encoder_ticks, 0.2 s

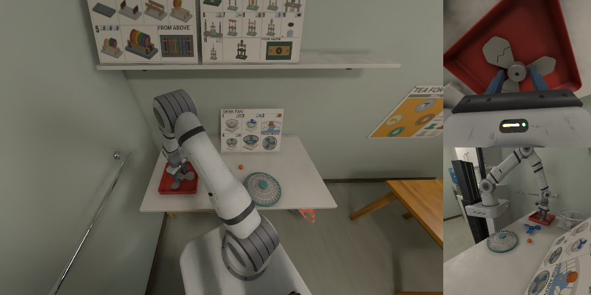R joints -16 47 107 -1 26 -23, 555 142 32, 0 0 -100, -63 77 0, 56. Torso joints 536. Base. Head -24 46. Camera -2 117 789, 64 -28 -72, -41 -91 0
1865,2585,3263,2041,2344,1789,56,536,0,0,2048,1775,2569

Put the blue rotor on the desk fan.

1881,2543,3292,2041,2357,1767,56,537,0,0,2048,1776,2569
